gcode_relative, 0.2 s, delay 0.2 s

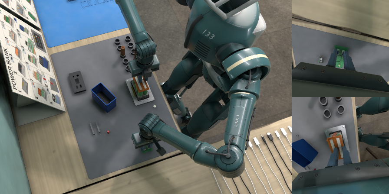R 324 -1 95, -1 0 -100, -100 1 1, 15. L 399 249 17, 0 0 -100, 100 0 0, 21. Base. Camera 662 723 1432, -21 -42 -88, -93 35 6

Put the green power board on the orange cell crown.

T1 G91 G1 X21.4 Y-31.4 Z5.6
T2 G91 G1 X0.0 Y-0.8 Z5.1 A0.0 B0.0 C0.0 S12.0
